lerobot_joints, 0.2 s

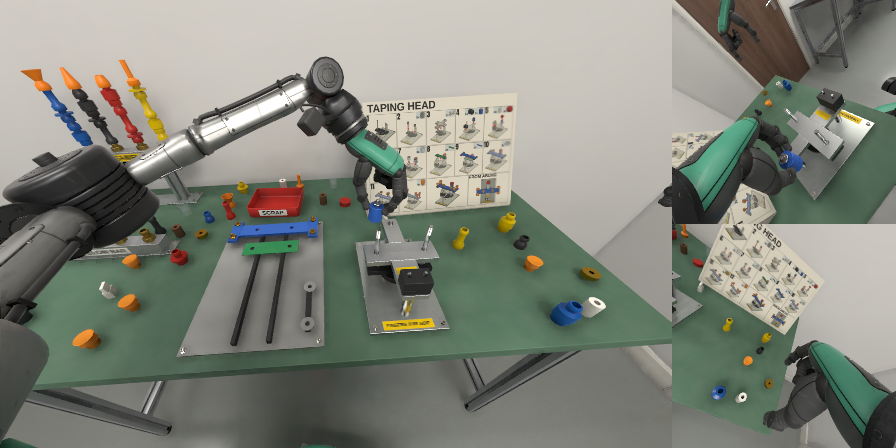R joints 86 92 -50 115 92 -78 15, 459 -378 217, -1 0 -100, 98 18 -1, 53, tips 15 0 124, 15 93 125, 6 44 74, -10 40 66, -22 39 60. L joints 99 32 -75 83 113 -78 -43, 520 22 148, -2 1 -100, 8 100 1, 21, tips 15 -28 124, 24 -65 125, 7 -64 126, -11 -43 56, -22 -42 51. Torso joints 203. Base. Head 12 31. Camera 165 18 404, 74 18 -65, 20 -98 -4
{"right_j1.pos": 86.0, "right_j2.pos": 92.0, "right_j3.pos": -50.1, "right_j4.pos": 115.0, "right_j5.pos": 92.5, "right_j6.pos": -77.6, "right_j7.pos": 14.5, "right_grip.pos": 56, "right_thumb_x.pos": 15.0, "right_thumb_y.pos": 0.3, "right_thumb_z.pos": 124.2, "right_index_x.pos": 14.7, "right_index_y.pos": 93.3, "right_index_z.pos": 125.4, "right_middle_x.pos": 6.0, "right_middle_y.pos": 43.9, "right_middle_z.pos": 73.8, "right_ring_x.pos": -10.1, "right_ring_y.pos": 40.0, "right_ring_z.pos": 66.1, "right_little_x.pos": -21.5, "right_little_y.pos": 38.7, "right_little_z.pos": 59.5, "left_j1.pos": 99.0, "left_j2.pos": 31.8, "left_j3.pos": -75.1, "left_j4.pos": 83.0, "left_j5.pos": 112.9, "left_j6.pos": -78.1, "left_j7.pos": -42.8, "left_grip.pos": 22, "left_thumb_x.pos": 14.7, "left_thumb_y.pos": -28.2, "left_thumb_z.pos": 123.8, "left_index_x.pos": 23.6, "left_index_y.pos": -64.8, "left_index_z.pos": 124.7, "left_middle_x.pos": 6.6, "left_middle_y.pos": -64.2, "left_middle_z.pos": 125.7, "left_ring_x.pos": -10.6, "left_ring_y.pos": -42.5, "left_ring_z.pos": 56.0, "left_little_x.pos": -22.2, "left_little_y.pos": -42.1, "left_little_z.pos": 50.9, "t1.pos": 202.6, "forward.pos": 0.0, "left.pos": 0.0, "turn_left.pos": 0.0, "pan.pos": 11.9, "tilt.pos": 30.9}

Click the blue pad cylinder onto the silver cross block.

{"right_j1.pos": 86.0, "right_j2.pos": 92.0, "right_j3.pos": -50.0, "right_j4.pos": 115.0, "right_j5.pos": 92.4, "right_j6.pos": -77.6, "right_j7.pos": 14.6, "right_grip.pos": 55, "right_thumb_x.pos": 14.9, "right_thumb_y.pos": 0.3, "right_thumb_z.pos": 124.2, "right_index_x.pos": 14.5, "right_index_y.pos": 93.1, "right_index_z.pos": 125.4, "right_middle_x.pos": 6.0, "right_middle_y.pos": 43.9, "right_middle_z.pos": 73.9, "right_ring_x.pos": -10.2, "right_ring_y.pos": 40.0, "right_ring_z.pos": 65.9, "right_little_x.pos": -21.4, "right_little_y.pos": 39.2, "right_little_z.pos": 59.4, "left_j1.pos": 100.0, "left_j2.pos": 26.9, "left_j3.pos": -76.6, "left_j4.pos": 78.1, "left_j5.pos": 110.9, "left_j6.pos": -75.2, "left_j7.pos": -40.4, "left_grip.pos": 7, "left_thumb_x.pos": 15.6, "left_thumb_y.pos": -38.3, "left_thumb_z.pos": 121.1, "left_index_x.pos": 22.9, "left_index_y.pos": -60.7, "left_index_z.pos": 123.9, "left_middle_x.pos": 6.4, "left_middle_y.pos": -58.4, "left_middle_z.pos": 123.7, "left_ring_x.pos": -10.8, "left_ring_y.pos": -42.7, "left_ring_z.pos": 55.7, "left_little_x.pos": -21.6, "left_little_y.pos": -41.7, "left_little_z.pos": 50.9, "t1.pos": 202.5, "forward.pos": 0.0, "left.pos": 0.0, "turn_left.pos": 0.0, "pan.pos": 11.9, "tilt.pos": 30.9}
